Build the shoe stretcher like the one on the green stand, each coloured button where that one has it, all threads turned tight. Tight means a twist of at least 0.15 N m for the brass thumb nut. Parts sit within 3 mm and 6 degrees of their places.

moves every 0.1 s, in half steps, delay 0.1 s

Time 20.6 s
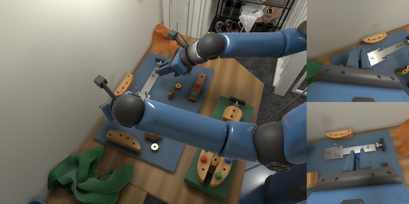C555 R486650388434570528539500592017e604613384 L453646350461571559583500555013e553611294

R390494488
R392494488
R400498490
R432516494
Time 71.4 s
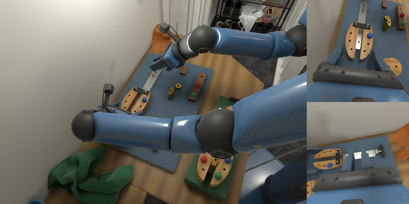C555 R488647390436571530542500591024e604619384 L465658352530571564591500458084e525603298

R544522438 L522452456500488500500
R550524428 L540464426500480500500
R548522432 L550472410500474500500
R536516448 L550476410500474498500
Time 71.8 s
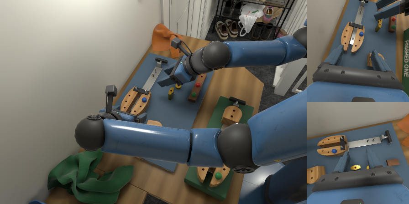C555 R498652376436571530542500591053e611620383 L472649338520571567596501471084e539612291

R518510472 L540482426502480498500
L528488446500484498500
L514496470
L504500492500498500500
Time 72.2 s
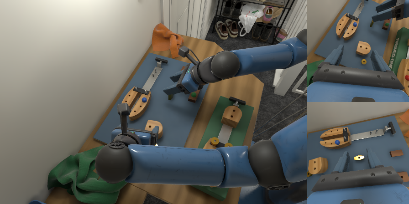C555 R500653373436571530542500591053e612620383 L478646325512571569599500483084e550616287

hold
hold
R502514498
R502528498500500502500
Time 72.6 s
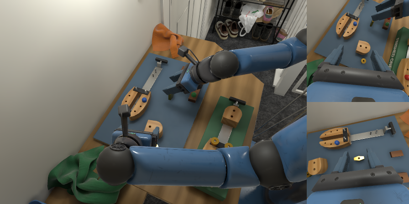C555 R500654373436571530542500591053e612620383 L478646325512571570599500483084e550616287

R500532498
R500528500
R500516500
R502506500
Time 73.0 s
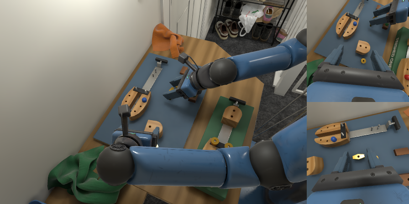C555 R500660372435570530542500591053e613620383 L478646325512571569599500483084e550616287

hold
R500500498500500500477
R500498500
hold
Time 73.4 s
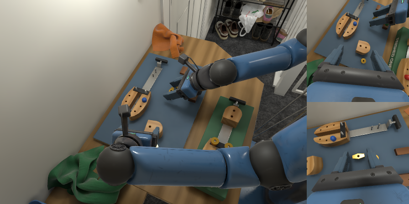C555 R500660372435570530542500591053e613620383 L478646325512571570599500483084e550616287

hold
R500500500
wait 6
R498502500
hold
R500502500
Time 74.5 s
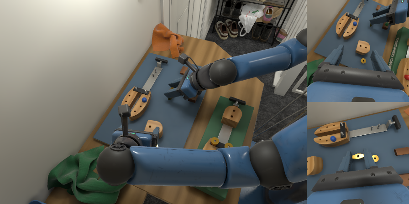C555 R500660372435570530542500591035e613620383 L478646325512571570599500483084e550616287

hold
R500496500
R498474500
R490446496
R458440486
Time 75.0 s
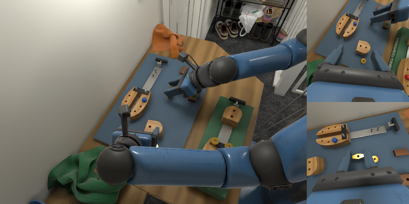C555 R499655372435570530542500591035e612620382 L478646325512571569599500483084e550616287

R424448476500500500490
R404456470 L500500498
R396464468
R398474470
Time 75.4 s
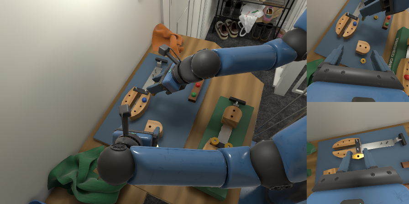C555 R480645366436570530542500591035e592615375 L478646325512571569599500483084e550616287

R412488472
R448520484
R484546494
R502536500
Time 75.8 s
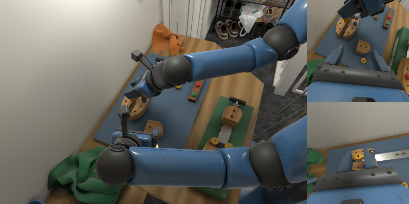C555 R467649362436570530542500591035e580609371 L478646325512571569599500483084e550616287

R504512500
hold
hold
R500510500500502500500
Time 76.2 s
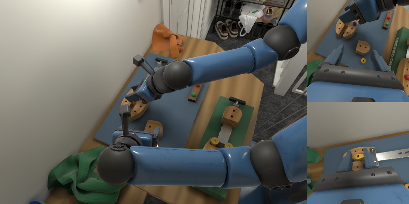C555 R467650362436570530542500591035e580609371 L478646325512571569599500483084e550616287

R500516500
R500512500
hold
hold
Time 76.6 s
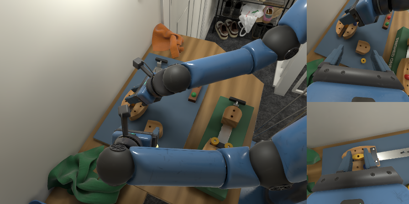C555 R467653362436570530543500590035e580609371 L478646325512571569599500483084e550616287

R502498500
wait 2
R500504500
R500510500
R500512500
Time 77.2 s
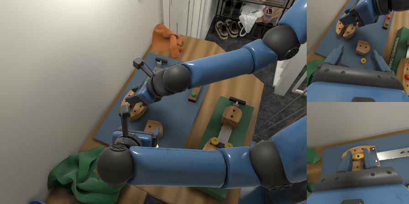C555 R467654362436570530543500590035e580609371 L478646325512571569599500483084e550616287

R502512500
R502506500
hold
hold
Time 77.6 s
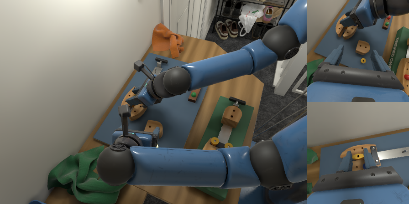C555 R467656362436570530543500590035e580609371 L478646325512571569599500483084e550616287

hold
R500510500
R500522500500500500510
R502516500500500500506
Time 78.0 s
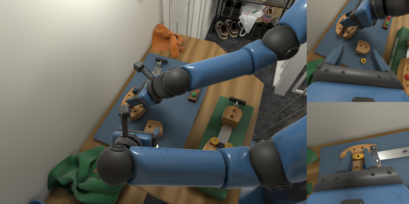C555 R467658362436571530543500590035e580609371 L478646325512571569599500483084e550616287

hold
hold
hold
hold
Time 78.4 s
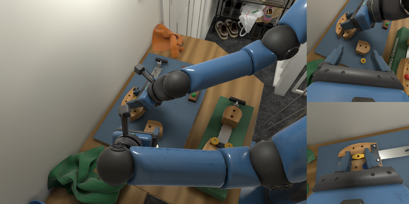C555 R467659362436571530543500590041e580609371 L478646325512571569599500483084e550616287

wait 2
R500478500 L478498492500492500500
R502456496 L452500482500484500500
R510450480498498496500 L432500474500476500500
R522460462496494492527 L422500470500472500500
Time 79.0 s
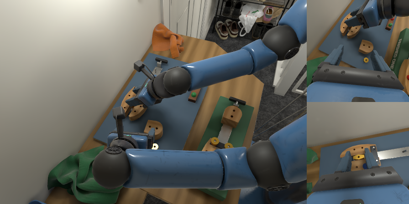C555 R468653362436571530543500590041e580609371 L471646323507571570600500491084e546615285

R536482440496490488500 L430500474500474500500
R548506420494488484500 L444498478500480500500
R550516416494488482500 L470498488500488500500
R548516422494490482500
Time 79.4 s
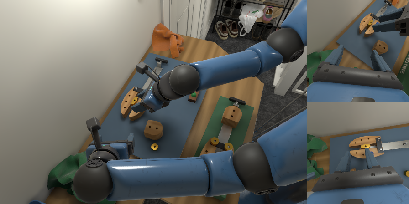C555 R476651347442578522536500593058e583610367 L457646317495571571600499508084e540612284

R540512436494492484500
R530508454496492488500
R516504476
R504502492
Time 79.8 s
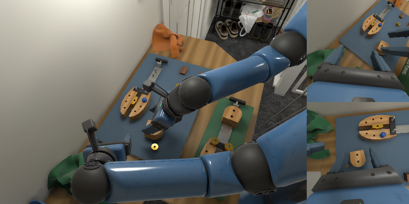C555 R484653334449584516530499596068e583609364 L457646317494571571600499509084e540612284

hold
hold
R500514502498500500500
R500528502498500498500
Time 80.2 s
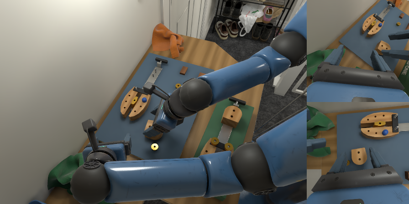C555 R484654334449584516529500596068e583609364 L457646317494571571600499509084e540612284

R502532502
R500528500
R500530500
R500528500
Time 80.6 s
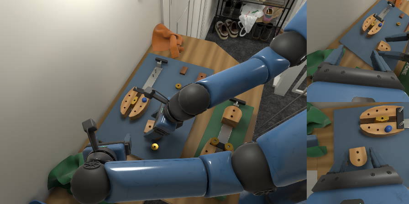C555 R484661334450585516530500596068e583609364 L457646317494571571600499509084e540612284

R502516500
hold
hold
R500500500500500500480
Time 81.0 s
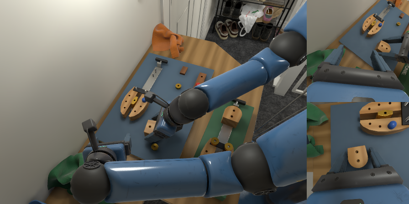C555 R484664334450585515530500596068e583609364 L457646317494571571600499509084e540612284

hold
hold
R500498500
hold
hold
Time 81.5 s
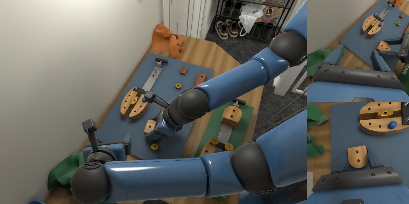C555 R484664334450585516530500596053e583609364 L457646317494571571600499509084e540612284

hold
R500498500500500500495
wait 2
R502478506500510500500
R502458514498522500500
R504460528496546496500
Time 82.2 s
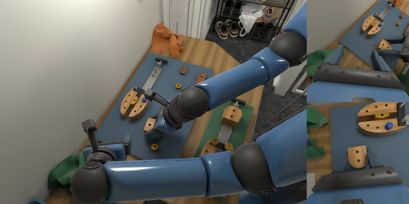C555 R484659336451585519537501593053e582609364 L457646317494571571600499509084e540612284

R506476540496570492500
R508482544490580486500
R510484542484582484500
R510484538476580484500
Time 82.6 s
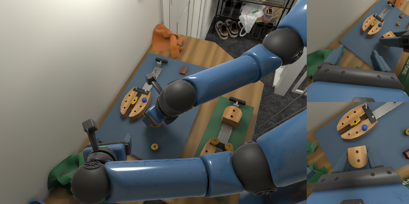C555 R486655345475591533582501558053e572602361 L457646317494571571600499509084e540612284

R510484536472578486500
R510484534468576490500
R508484530464576494500
R504484528464576500500
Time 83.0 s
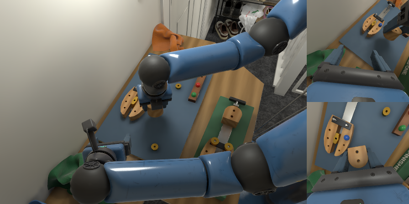C555 R488651352499599517600501502053e564598367 L457646317494571571600499509084e540612284

R500484528466576504500
R498484530470578508500
R498482532474578512500
R498480534480580514500
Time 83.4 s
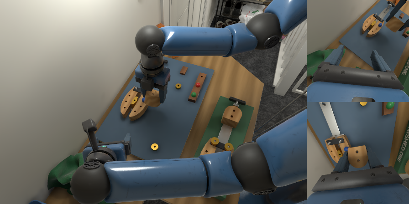C555 R487648359496600494584500445053e568602376 L457646317494571571600499509084e540612284

R496480538486582514500
R496482540492582510500
R498482542498584504500
R500482544502584496500
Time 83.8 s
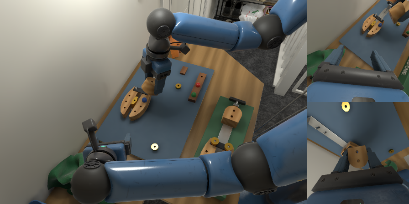C555 R487643367484598494534500406053e573606380 L457646318494571571600499509084e540612284

R502482544502582488500
R504482542500582482500
R506482540496582478500
R504482536488580482500
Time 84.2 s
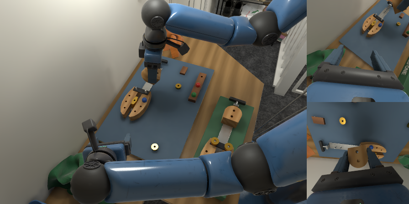C555 R487640377496600501472499404053e567603382 L457646317494571571600499509084e540612284

R502480534480580490500
R502482532474578494500
R500482528468576496500
R500482526464574492500
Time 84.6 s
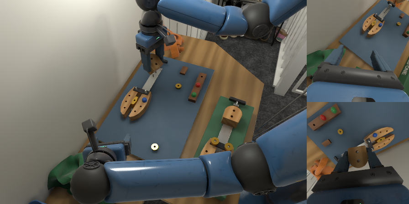C555 R487636384497598483423487438053e565601389 L457646317494571571600499509084e540612284

R500480526462574486500
R498480526460572480500
R498480530462570476500
R498482534468574476500
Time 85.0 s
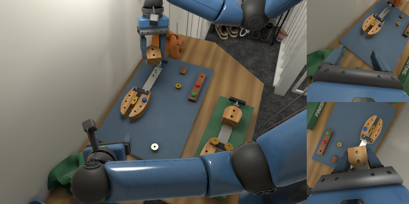C555 R487632390494590457401490492053e566601398 L457646317494571571600499509084e540612284

R496490536476574480490
R496522532486562490500
R498558524494546498500
R498578512498526500500
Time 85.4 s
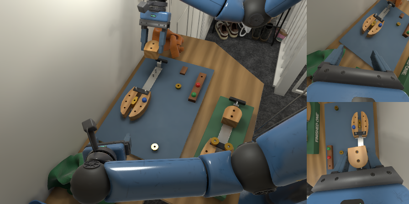C555 R486637397480585451408501539053e572605402 L457646318494571571600499509084e540612284

R498584504500510500500
R500578502
R500566500
R502538500
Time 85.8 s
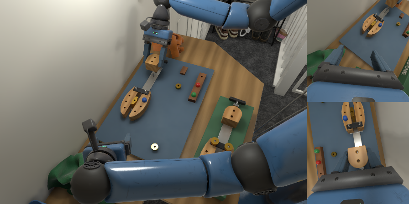C555 R486654397478585452410501543053e575607401 L457646317494571571600499509084e540612284

R502510500
hold
hold
hold
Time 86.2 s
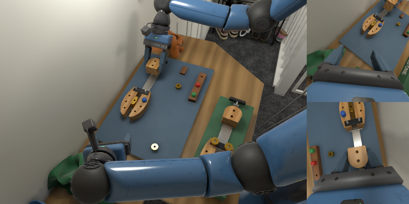C555 R486655397478585452410501543053e575607401 L457646317494571571600499509084e540612284

hold
R498506500
R498512500502500502500
R498512500
R500512500
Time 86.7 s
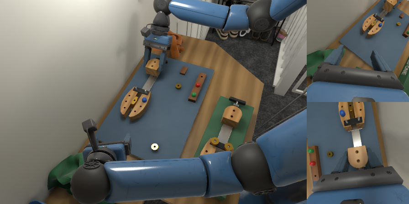C555 R486657397477585453410500543053e575607401 L457646317494571571600499509084e540612284

hold
hold
hold
R500514500
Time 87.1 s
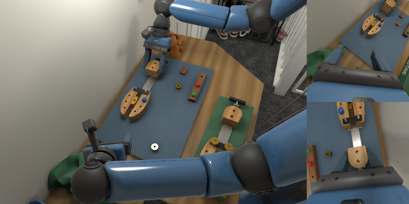C555 R486658398477585453410500543053e575607401 L457646317494571571600499509084e540612284

R500528500500498500510
R500520500500500500507
R500504500500500500500
hold
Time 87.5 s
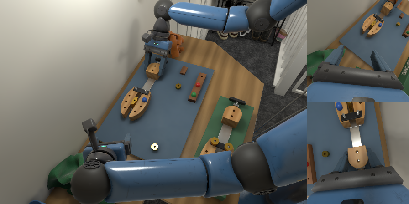C555 R486662398477585453410500543053e575606401 L457646318494571570600499509084e540612284

hold
hold
hold
hold
R500474500 L518504502486500500460
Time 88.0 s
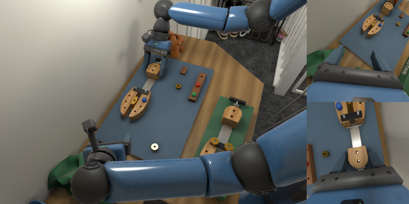C555 R486662398478585453409500542060e575606401 L457646317494571571600499509084e540612284

R502446500500504500500 L540510504468500498460
R508442502496524504500 L562514506454500496460
R514452506490546506500 L576514506444500494461
R518468510486562510500 L586512506438500494500
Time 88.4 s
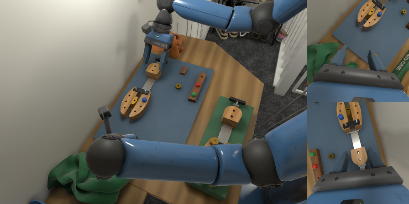C555 R487651398467583455419499558060e582611399 L469649318496590544600500509050e549616289

R520480512486572514500 L586514504436500494500
R520486512488574516500 L574526502444500494500
R518488512490570516500 L556538500456500496500
R514490512494558514500 L530548500476502496500
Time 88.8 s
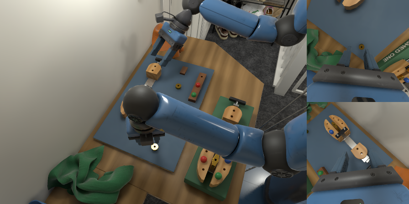C555 R491647401438574474461500592060e602618392 L485655319499600503600501510040e559618294

R512492510496544510500 L508548500
R506496504498524506500 L500530500500500498500
hold
L500500500500500500500
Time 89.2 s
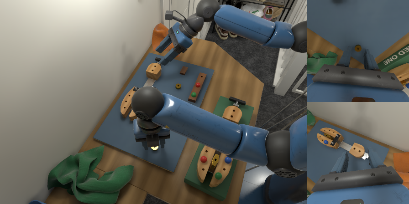C555 R493646402430571486480500598060e609620389 L487661319501600500600499509040e560619294

hold
L500502500
L500512500
L500524502500500502500
